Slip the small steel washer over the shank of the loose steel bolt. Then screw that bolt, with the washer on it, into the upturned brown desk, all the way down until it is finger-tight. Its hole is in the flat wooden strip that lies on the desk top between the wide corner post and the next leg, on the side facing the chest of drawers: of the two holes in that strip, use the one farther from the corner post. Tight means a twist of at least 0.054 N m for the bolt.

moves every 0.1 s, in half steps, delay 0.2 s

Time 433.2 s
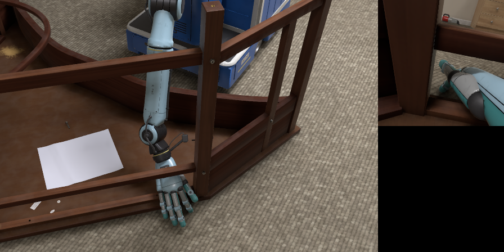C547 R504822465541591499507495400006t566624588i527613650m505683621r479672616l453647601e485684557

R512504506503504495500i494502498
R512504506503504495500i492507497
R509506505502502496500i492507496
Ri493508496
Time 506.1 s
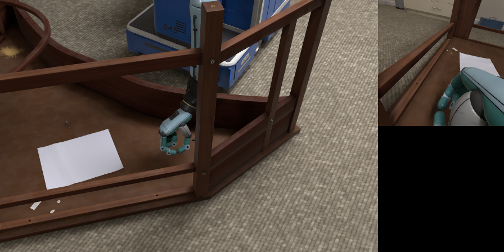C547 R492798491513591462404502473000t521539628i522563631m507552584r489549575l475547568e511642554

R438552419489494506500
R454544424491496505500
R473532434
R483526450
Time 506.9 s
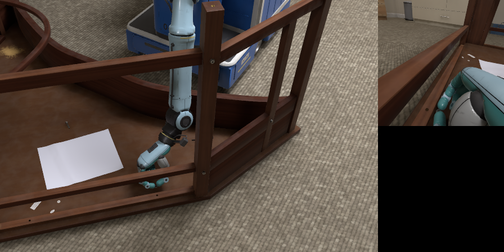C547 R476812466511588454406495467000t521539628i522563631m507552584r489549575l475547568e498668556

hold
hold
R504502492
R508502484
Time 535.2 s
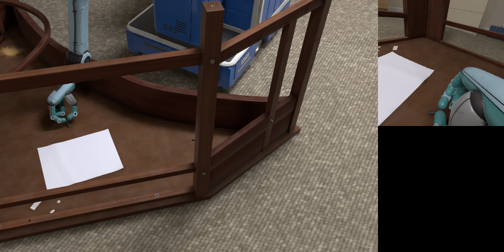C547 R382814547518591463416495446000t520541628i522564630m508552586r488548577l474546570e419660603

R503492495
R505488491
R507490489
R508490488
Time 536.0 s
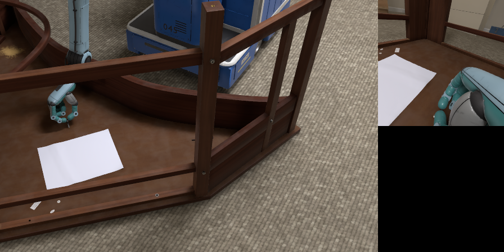C547 R384812545518591463416495446000t520541628i522564630m508552586r488548577l474546570e420658601

R507492487
R505490491
R503490495
hold
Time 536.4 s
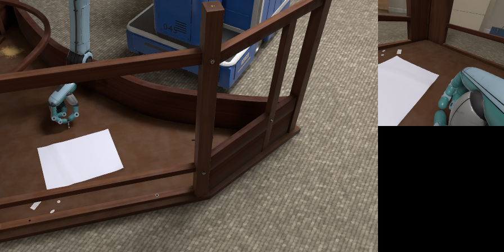C547 R385810543518591463416495446000t520541628i522564630m508552586r488548577l474546570e421656599

hold
hold
R508498494499502498500t501502499l501501499
R516496488496502498500i500499500m500500499
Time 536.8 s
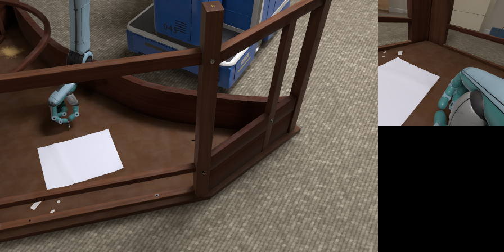C547 R386809542518591463416495446000t520541628i522564630m508552586r488548577l474546570e421655599

R529494479493504495500r500501499
R539494472492504493500
R556492458488506492500
R572490445486508488500m500500499
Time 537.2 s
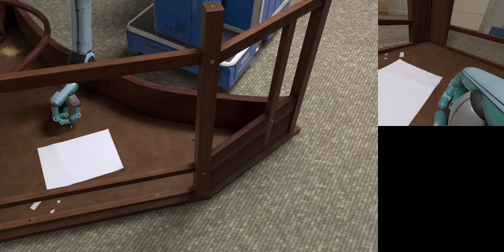C547 R389809540519590461415495447000t521541628i522565630m508552586r488548576l475547569e422655597

R588490434482508487500
R596488428480510485500
R601488427479510486500
R602488426479512486500
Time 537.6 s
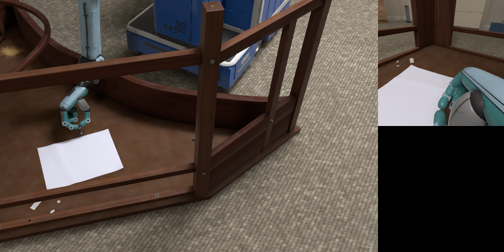C547 R401807530523585453413497451000t521541628i522565630m508552585r488548576l475547569e428655591

R602488426479512486500
R604490425479512486500
R602492426479510486500
R606496428480510488500
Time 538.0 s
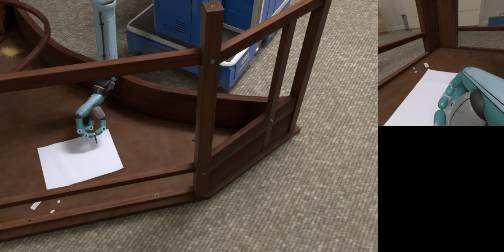C547 R418804517526577441409498458000t521541628i522565630m508552585r488548576l475547569e440656582

R607500429483510488500
R607502429484512490500
R609506431484512490500
R609508431484510490500
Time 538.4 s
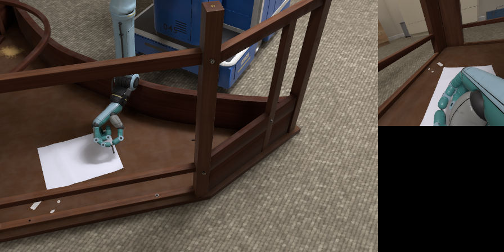C547 R437803504527568432407501464000t521541628i522565630m508552585r488548576l475547569e454660573

R611512434485510491500
R610510433485510491500
R609510431487512493500
R605510429487510493500
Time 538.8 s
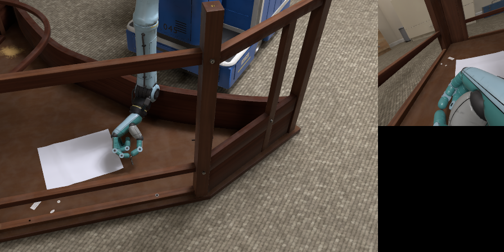C547 R455804492526560424405503470000t521541628i522565630m508552585r488548576l475547569e472665567

R584510423491508495500
R562512420
R537510427497502500500
R522508441
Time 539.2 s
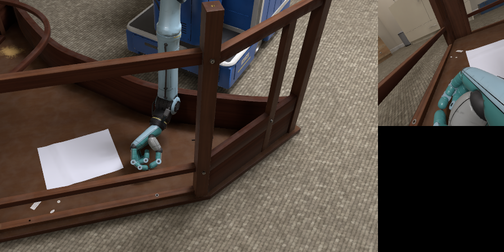C547 R471806479524553419403505475000t521542628i522565630m508552585r488548576l475547569e489672564

R512506460
R506502472
R503500485
R501502494
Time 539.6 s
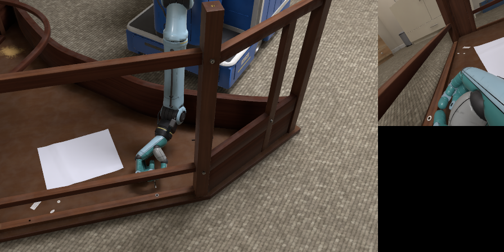C547 R475807469524552418403505475000t521542628i522565630m508552585r488548576l475547569e494677563

hold
hold
hold
R500500497
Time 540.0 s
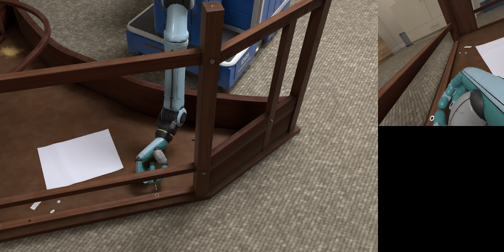C547 R476808468524553418403505475000t521542628i522565630m508552585r488548576l475547569e494678563

R502502493
R504502489
R503502488
R503500488
R503500488
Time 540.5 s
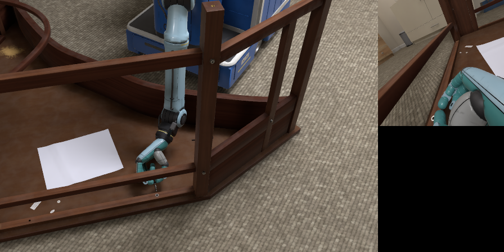C547 R476808467524553418403505475000t521542628i522565630m508552585r488548576l475547569e495679563

R503500488
R504500489
R504500492
R502500493
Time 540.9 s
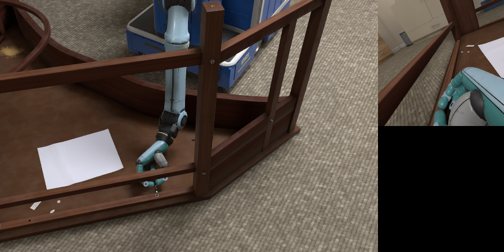C547 R476808465524553418403505475000t521542628i522565630m508552585r488548576l475547569e495680563

hold
hold
hold
hold
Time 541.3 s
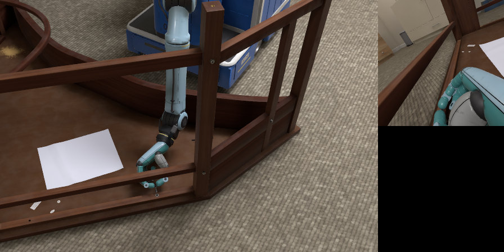C547 R477808464524553418403505475000t521542628i522565630m508552585r488548576l475547569e495680563

R500498497
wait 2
R500498500
R500494503
R500490503
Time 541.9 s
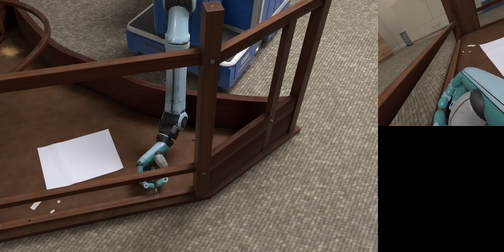C547 R477808463524553418403505475000t521542628i522565630m508552585r488548576l475547569e495680563

R500484503
R500482500
R500482500
R500486497
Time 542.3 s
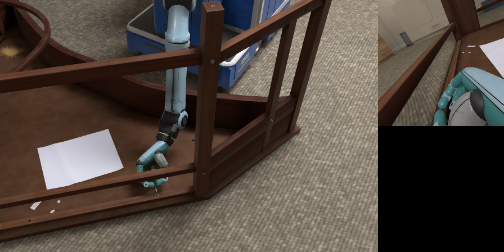C547 R477807464524553418403505475000t521542628i522565630m508552585r488548576l475547569e495678562

R501490494
R502498493
R504500489
R504500486
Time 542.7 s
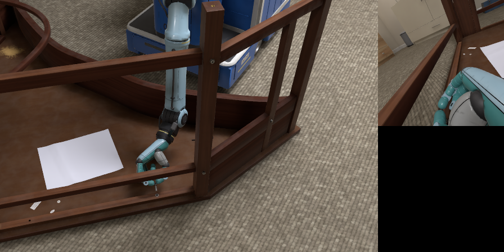C547 R477804463524553418403505475000t521542628i522565630m508552585r488548576l475547569e495676561

R503500488
R503500490
R503500490
hold
